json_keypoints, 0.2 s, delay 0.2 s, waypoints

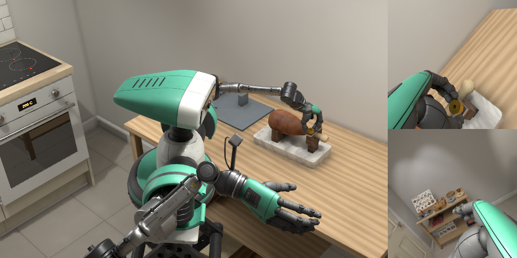R 347 -398 534, 88 28 -38, 34 -94 8, 96, tips 15 -12 123, 21 106 124, 4 106 125, -13 107 122, -28 104 102. L 484 444 156, 1 0 -100, -86 -51 0, 30, tips 15 -25 124, 23 -69 125, 6 -69 126, -10 -40 63, -22 -39 57. Base. Camera 213 -1267 1325, -10 82 -56, 100 7 -6
{"right": {"points": [240.7, -432.5, 579.4, 327.1, -344.0, 529.7, 366.0, -452.9, 538.9], "thumb": [14.9, -12.0, 123.1], "index": [21.1, 105.6, 124.2], "middle": [3.9, 106.3, 125.3], "ring": [-12.6, 106.7, 121.6], "little": [-28.1, 104.4, 102.2]}, "left": {"points": [483.7, 444.6, 276.1, 463.0, 431.7, 156.0, 505.7, 457.0, 156.2], "thumb": [15.4, -24.7, 124.1], "index": [23.3, -69.2, 125.2], "middle": [5.8, -69.1, 125.6], "ring": [-9.6, -39.9, 63.0], "little": [-21.6, -39.2, 56.7]}, "base": [0.0, 0.0, 0.000]}

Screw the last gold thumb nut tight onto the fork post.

{"right": {"points": [240.9, -433.1, 579.1, 327.5, -344.6, 529.6, 366.3, -453.6, 538.8]}, "left": {"points": [483.9, 443.0, 275.7, 468.3, 424.7, 155.6, 500.3, 462.0, 155.8], "thumb": [15.5, -25.0, 124.2], "index": [23.3, -69.3, 125.2], "middle": [5.7, -68.2, 125.6], "ring": [-9.6, -39.9, 65.1], "little": [-21.6, -39.4, 58.0]}, "base": [-0.2, 0.1, 0.000]}
